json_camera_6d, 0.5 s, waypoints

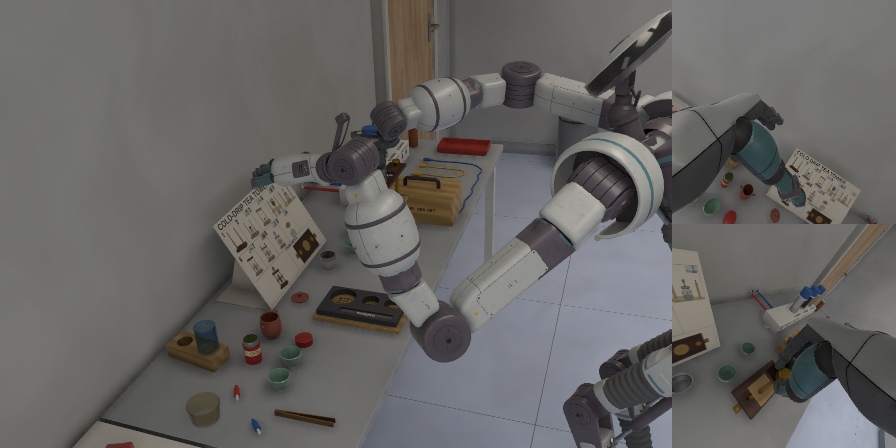R 137 -144 2190, 8 89 46, -5 -46 89, 17, tips 22 36 153, 34 72 154, 9 77 155. L -114 -121 1675, -16 4 99, 97 -17 17, 119, tips 21 14 152, 30 -130 154, 6 -130 154. Base. Camera 1189, -8 -88 -47
{"right": {"position": [0.137, -0.144, 2.190], "rotation": [-0.996, 0.090, -0.007, -0.047, -0.455, 0.889], "gripper": 0.017, "thumb": [0.022, 0.036, 0.153], "index": [0.034, 0.072, 0.154], "middle": [0.009, 0.077, 0.155]}, "left": {"position": [-0.114, -0.121, 1.675], "rotation": [-0.178, -0.984, 0.016, 0.971, -0.173, 0.165], "gripper": 0.119, "thumb": [0.021, 0.014, 0.152], "index": [0.030, -0.130, 0.154], "middle": [0.006, -0.130, 0.154]}, "base": [0.000, 0.000, 0.000]}

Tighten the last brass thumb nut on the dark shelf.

{"right": {"position": [0.138, -0.143, 2.191], "rotation": [-0.605, -0.323, 0.728, 0.792, -0.343, 0.506], "gripper": 0.002, "thumb": [0.021, 0.051, 0.149], "index": [0.033, 0.067, 0.152], "middle": [0.008, 0.068, 0.152]}, "left": {"position": [-0.114, -0.121, 1.675], "rotation": [-0.177, -0.984, 0.015, 0.971, -0.173, 0.165], "gripper": 0.119, "thumb": [0.021, 0.013, 0.152], "index": [0.030, -0.130, 0.154], "middle": [0.006, -0.130, 0.154]}, "base": [0.000, 0.000, 0.000]}
